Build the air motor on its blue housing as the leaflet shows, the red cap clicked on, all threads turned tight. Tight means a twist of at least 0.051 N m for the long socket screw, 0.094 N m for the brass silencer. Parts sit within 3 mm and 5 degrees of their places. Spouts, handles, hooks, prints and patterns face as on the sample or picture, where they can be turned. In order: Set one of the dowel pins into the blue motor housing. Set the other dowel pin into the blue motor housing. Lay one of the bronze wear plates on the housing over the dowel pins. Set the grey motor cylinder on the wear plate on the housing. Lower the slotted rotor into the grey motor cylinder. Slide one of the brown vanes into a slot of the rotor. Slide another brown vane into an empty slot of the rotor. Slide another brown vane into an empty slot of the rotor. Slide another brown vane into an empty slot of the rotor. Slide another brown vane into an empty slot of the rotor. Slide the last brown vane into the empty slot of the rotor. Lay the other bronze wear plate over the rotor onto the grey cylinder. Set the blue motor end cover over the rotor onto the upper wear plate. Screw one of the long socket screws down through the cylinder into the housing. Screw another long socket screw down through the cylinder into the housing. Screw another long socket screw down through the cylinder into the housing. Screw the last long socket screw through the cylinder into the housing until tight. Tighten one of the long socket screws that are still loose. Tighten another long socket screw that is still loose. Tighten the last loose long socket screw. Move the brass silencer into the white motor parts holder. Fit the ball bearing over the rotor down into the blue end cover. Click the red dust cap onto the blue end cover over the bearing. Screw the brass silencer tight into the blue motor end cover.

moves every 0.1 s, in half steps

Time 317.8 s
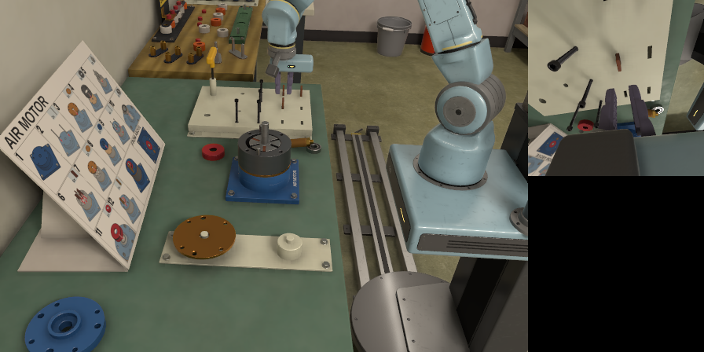C536 R512632524500600500600500496017e570525506

R504512538
R503506521
R501502508
R500502503
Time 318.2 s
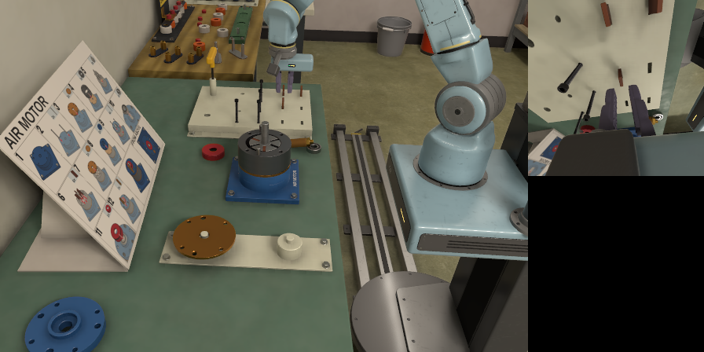C536 R513633528499600500600501496017e570526509

hold
hold
hold
R503516500
R503532500
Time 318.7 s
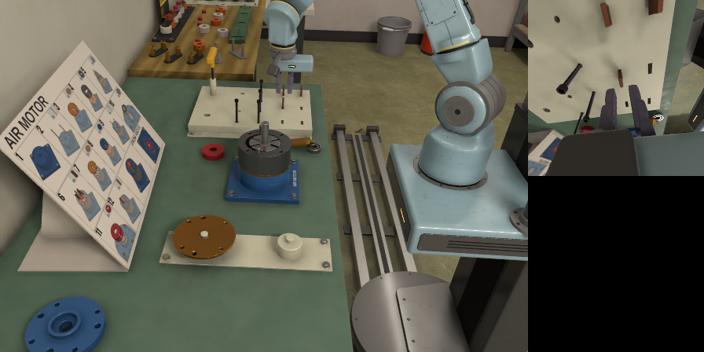C536 R513634528500600500600500496017e569527510

R503530500
R504518498
R504510498
hold
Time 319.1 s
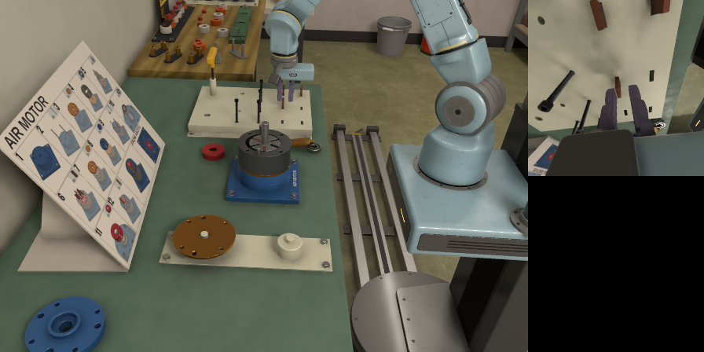C536 R514639528500600500600500496017e567528511

hold
R500498500499500502483
hold
R502500501500500500500
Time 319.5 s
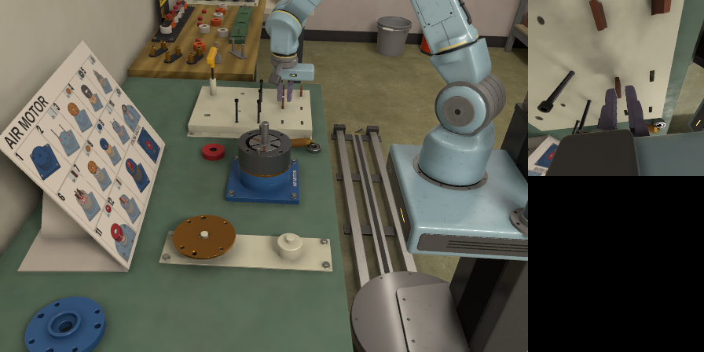C536 R514639528499600499600501496007e567528511

hold
hold
hold
hold
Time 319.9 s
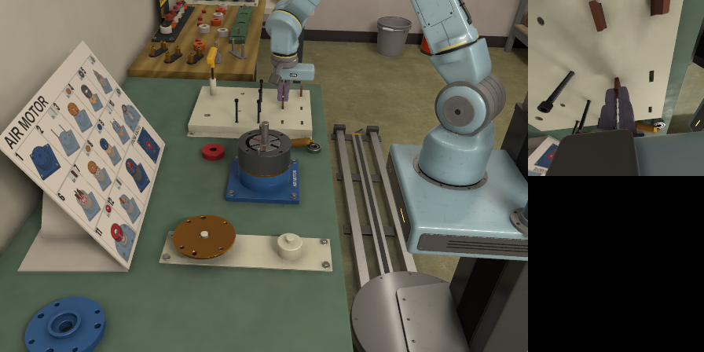C536 R514639528499600499600501496004e567528511

hold
R500482500
R498466496500502500500
R494462476500510500500
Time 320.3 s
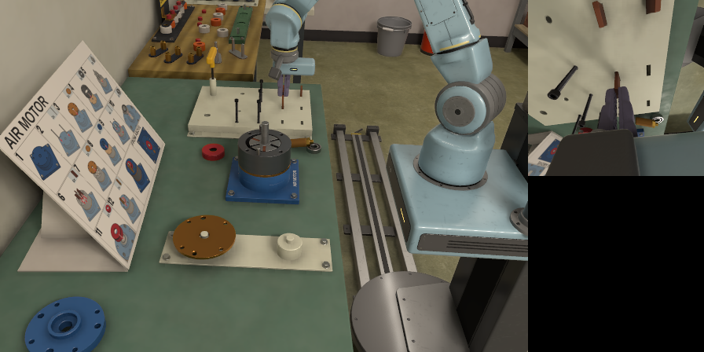C536 R514634527499600500600501494004e569526510

R490464454500518500500
R485462429500526500500
R482460413500532500500
R481462409500534500500e509482450
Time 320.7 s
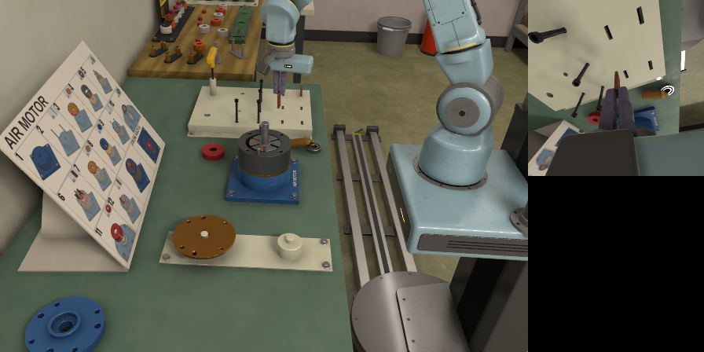C536 R510626511499600500596501473003e571522499

R482462411500534500500
R481460409498534499500
R479460408498534499500
R481460409499534502500
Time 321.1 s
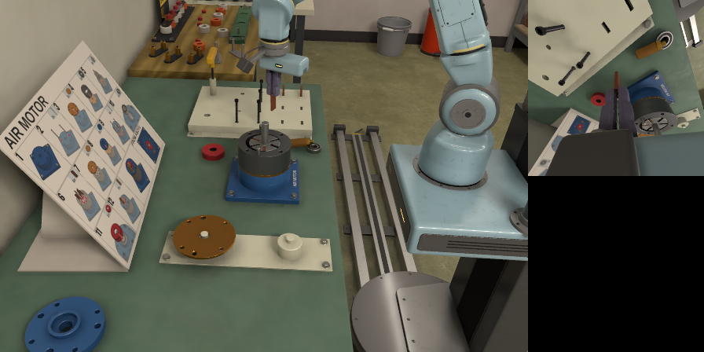C536 R506617491500600500586500449003e573519488

R481460412499534502500
R481460409500534500500
R479462411500534500500
R482460408500534500500
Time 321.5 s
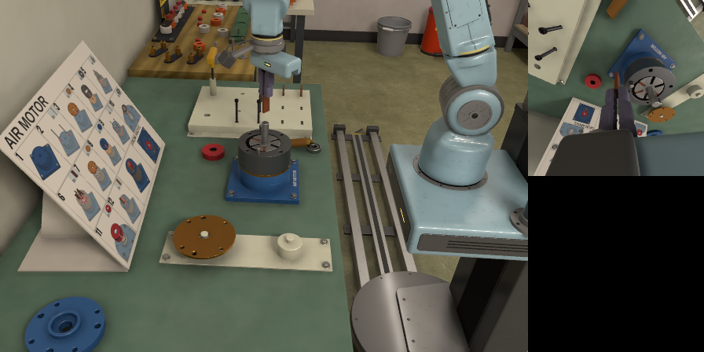C536 R502608470499600500570500428003e574517479

R481462412500534500500
R481464412499534502500
R483474419499530502500
R487504439500522500500e479510485
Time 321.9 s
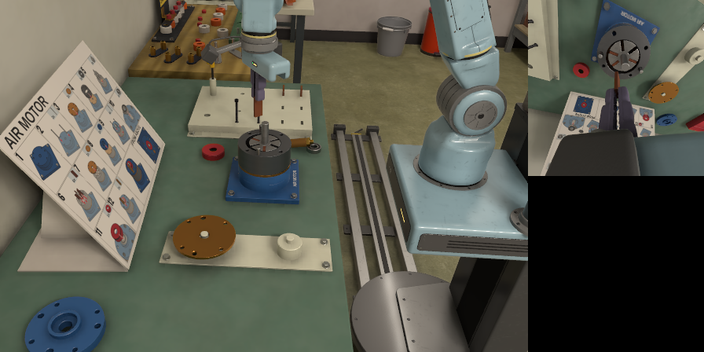C536 R499602452499600499551500414003e572518472

R492538464498514499500
R495550485
R500546494
R502536501
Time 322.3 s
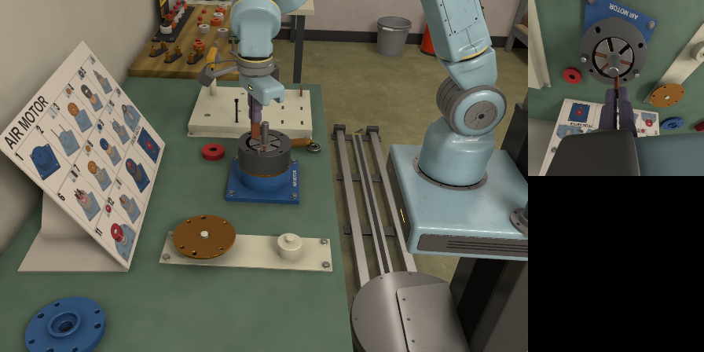C536 R498612448500600499547499412003e566521471

R502522501
R500510500
hold
hold
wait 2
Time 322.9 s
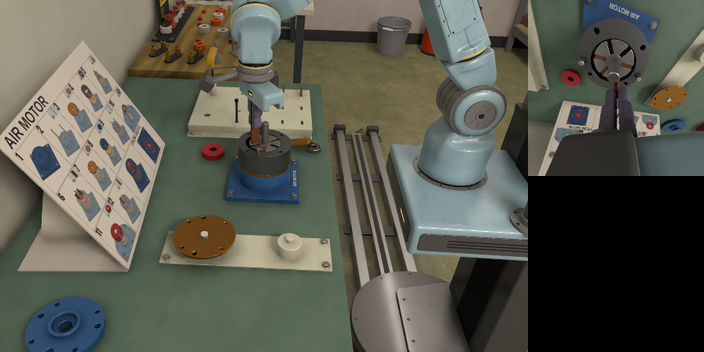C536 R498614448500600499547499412003e565521471

R500506500502500501500
R500512500
R500514500
R499510502
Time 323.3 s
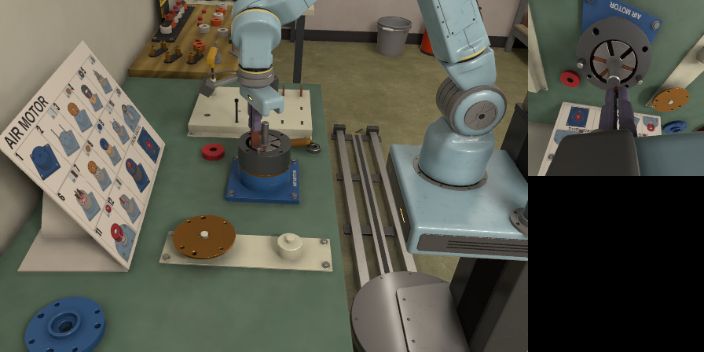C536 R498616449499600499547500412003e564522470

R500506500
hold
hold
hold
R500510500
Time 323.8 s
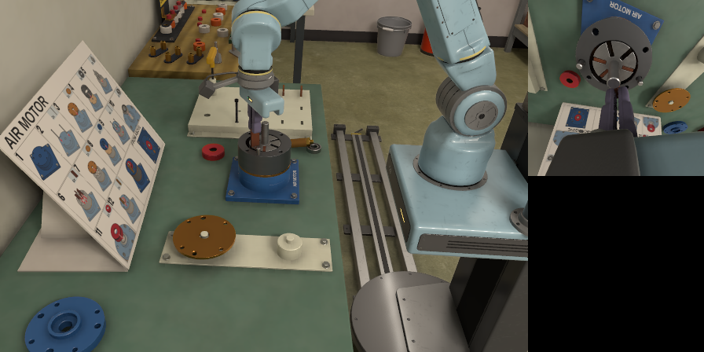C536 R498617448499600499547500412003e564522470

R500522500
R502530501
R502530501
R502526501
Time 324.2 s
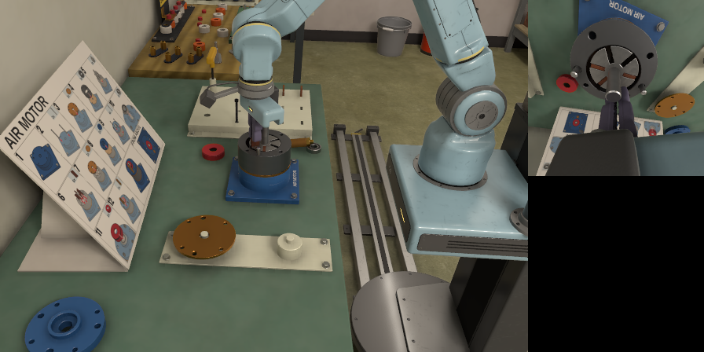C536 R498622449499600499547500412003e561524470

R502520501
R502510501
hold
hold
hold
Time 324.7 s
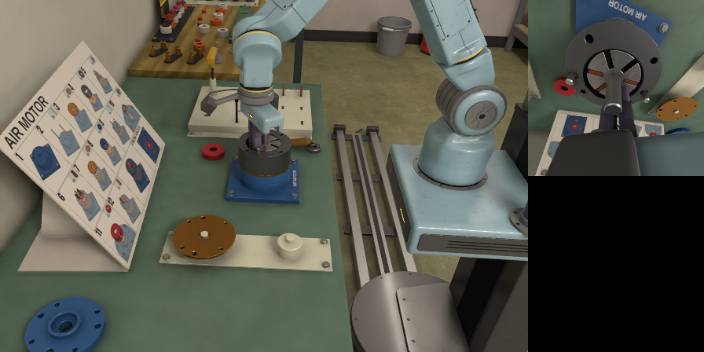C536 R498625449499600499547500412003e560524470

R500500500500500500510
R500500500500500500507
hold
hold
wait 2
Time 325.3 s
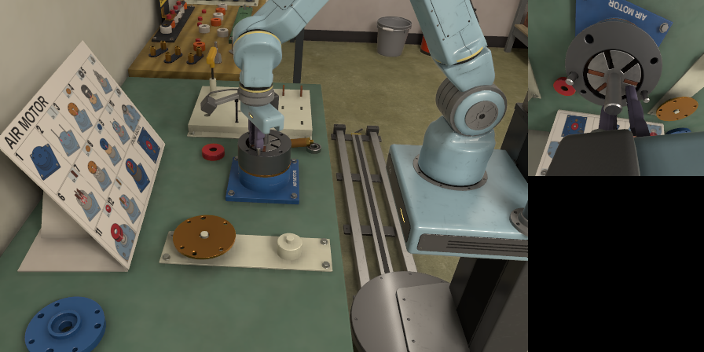C536 R498625449499600499547500412013e560524470

hold
R499482502
R499462502
R500438503
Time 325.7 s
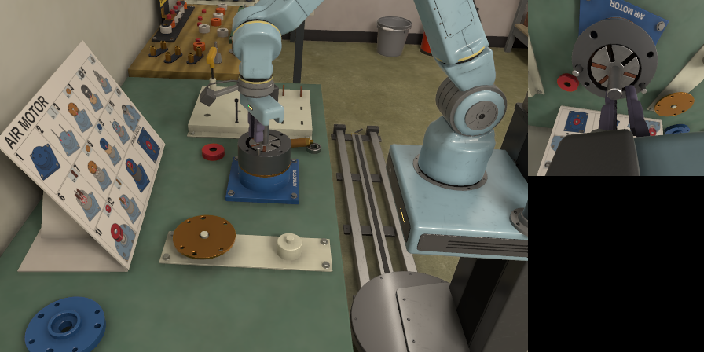C536 R498619449499600499547500412013e562523470

R503428508500498500504
R509444529500492500500
R517472554500484500500
R521500576500476500500e522488535
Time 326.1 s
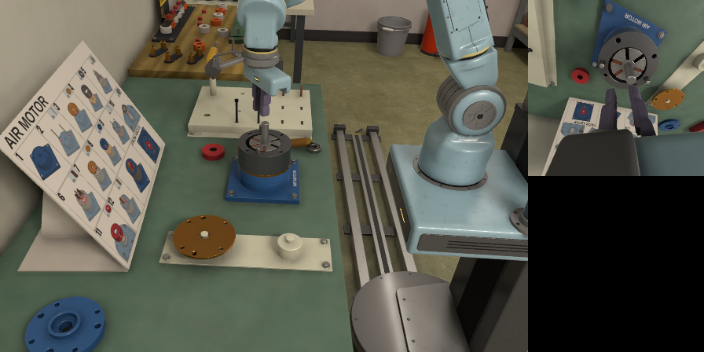C536 R500610458498600499555500416017e570519473

R526518589501472498500e518492540
R528526593501472498500
R528526596500470500500
R530524594500472500500
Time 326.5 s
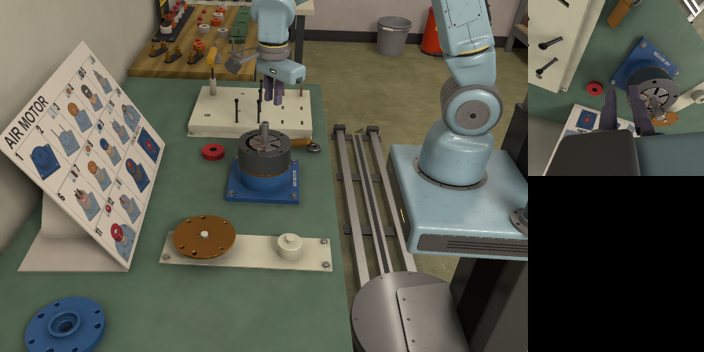C536 R506615479498600499572500430017e574518481

R528526596501472498500
R527526594501472498500
R528524593500472500500
R528524596500470500500
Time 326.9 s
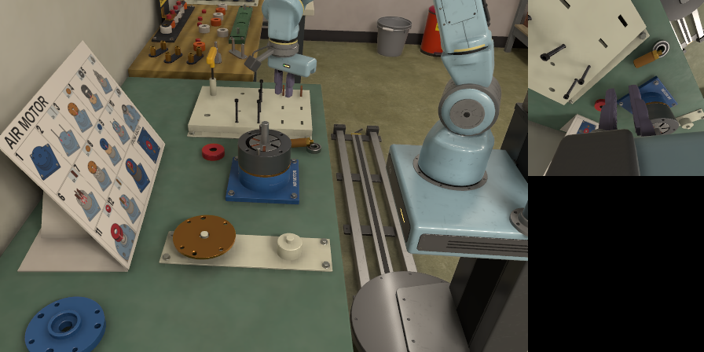C536 R512620500499600499585500448017e576518489

R528524596500470500500
R527526594501472498500e504510551
R530526594503472500500e504512554
R528526596502470501500
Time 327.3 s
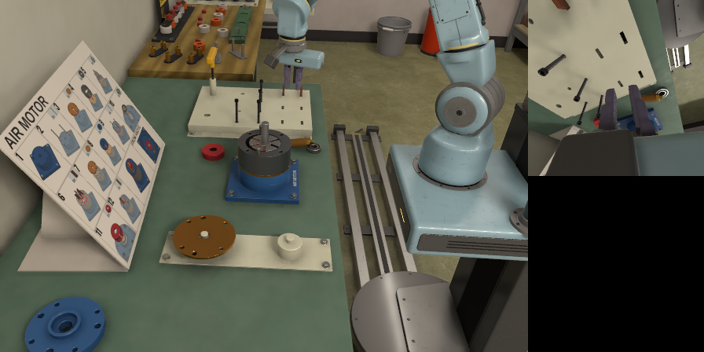C536 R519626521499600499595501468017e576520500

R528524593500470500500
R527524594501472498500
R528524590501474498500
R522520572500478500500
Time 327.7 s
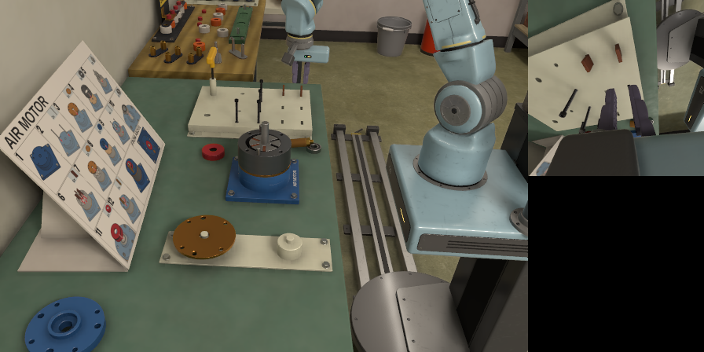C536 R524631541499600499599501488017e577524511

R515512553500484500500
R510508535500490500500
R506504518502494501500
R502502507
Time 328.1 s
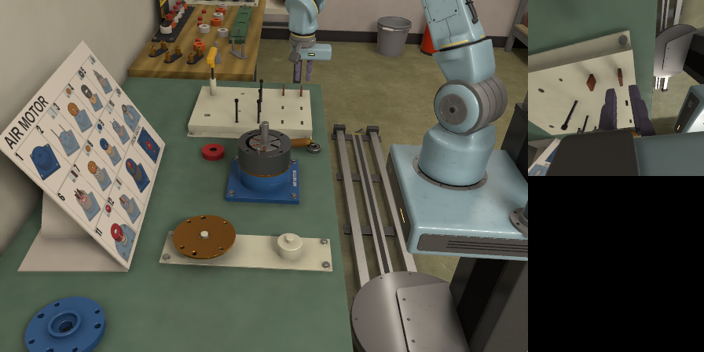C536 R526633548499600500600501496017e578526517

hold
hold
hold
hold
R500518500
